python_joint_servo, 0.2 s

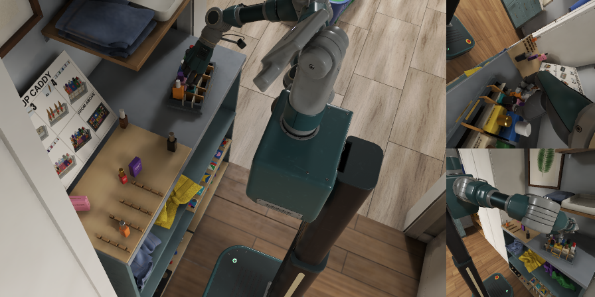R joints 57 79 -87 81 139 -54 -130, 455 -401 114, 36 5 -93, -11 99 1, 26, tips 14 26 124, 24 67 125, 6 68 125, -10 40 62, -22 39 57. Torso joints 869. Base. Camera 42 571 1321, 15 -52 -84, -93 -36 6
arm.servo_j([0.998, 1.383, -1.525, 1.409, 2.424, -0.947, -2.277])
arm.gripper.move(0.026)
arm.move_thumb(0.014, 0.026, 0.124)
arm.move_index(0.024, 0.067, 0.125)
arm.move_middle(0.006, 0.068, 0.125)
arm.move_ring(-0.010, 0.040, 0.062)
arm.move_little(-0.022, 0.039, 0.057)
torso.move(0.869)
base.move(0.000, 0.000, 0.000)

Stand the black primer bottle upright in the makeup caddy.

arm.servo_j([1.027, 1.432, -1.519, 1.520, 2.364, -0.874, -2.089])
arm.gripper.move(0.027)
arm.move_thumb(0.015, 0.026, 0.124)
arm.move_ring(-0.010, 0.039, 0.064)
arm.move_little(-0.021, 0.039, 0.059)
